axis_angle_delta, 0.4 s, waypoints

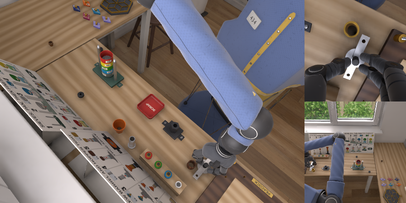R 516 298 780, 0 0 -100, -60 80 0, 18, tips 0 -21 176, 15 20 178, -15 19 178. Base. Camera 894 359 1621, -33 -41 -85, -87 48 11

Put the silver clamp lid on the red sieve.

position: 0.0 0.0 0.0; rotation: 0.85 -0.48 -0.23 0.1; gripper: 0.9; thumb: 0.0 0.1 0.0; index: 0.0 -0.7 0.0; middle: 0.0 -0.9 0.0
base: 0.0 0.1 0.0
